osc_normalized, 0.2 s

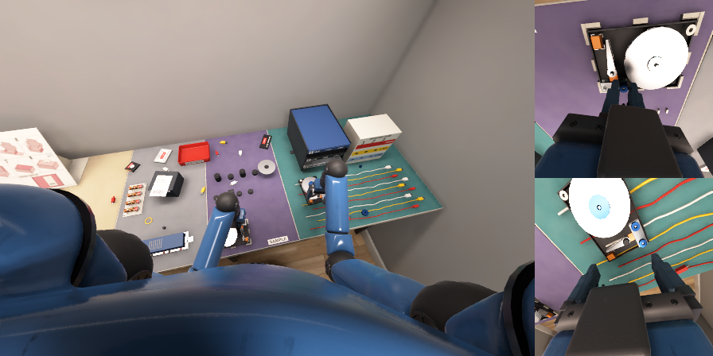R 491 -181 74, 0 1 -100, 8 -100 -1, 94. L 325 180 35, 0 0 -100, -8 100 0, 19. Base. Camera 98 10 821, 52 7 -85, 14 -99 0

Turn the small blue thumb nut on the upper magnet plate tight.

[0.000, 0.000, 0.000, 0.000, 0.000, 0.000, -1.00, 0.002, 0.000, -0.002, 0.000, -0.001, 0.465, 0.39, 0.000, 0.000, 0.000]
